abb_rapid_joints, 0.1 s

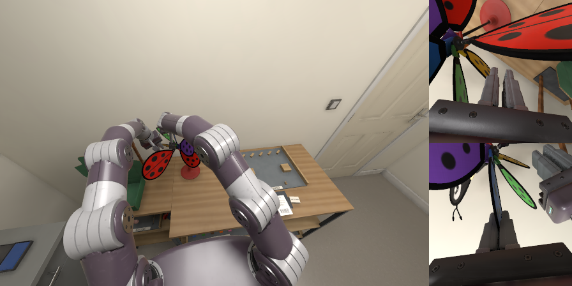R joints -33 43 -2 72 140 -29 -131, 646 107 468, 73 10 -68, -19 98 -6, 7. L joints 6 37 27 53 18 47 3, 643 199 346, 33 -19 -93, -28 91 -29, 12. Torso joints 854. Base. Camera 25 -12 934, 71 -12 -69, -17 -99 0
T_ROB_R: MoveAbsJ [-32.9,42.6,-2.0,71.5,140.3,-29.0,-130.9], vmax, fine, tool0;
T_ROB_R: g_MoveTo 6.8;
T_ROB_L: MoveAbsJ [5.8,36.6,26.7,53.0,18.0,46.6,3.2], vmax, fine, tool0;
T_ROB_L: g_MoveTo 11.9;
Set_torso [853.5];
Set_base [0.0,0.0,0.0];

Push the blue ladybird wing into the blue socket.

T_ROB_R: MoveAbsJ [-32.8,42.0,-1.5,72.3,139.4,-28.1,-129.7], vmax, fine, tool0;
T_ROB_R: g_MoveTo 0.0;
T_ROB_L: MoveAbsJ [5.8,36.7,26.7,53.0,18.0,46.6,3.2], vmax, fine, tool0;
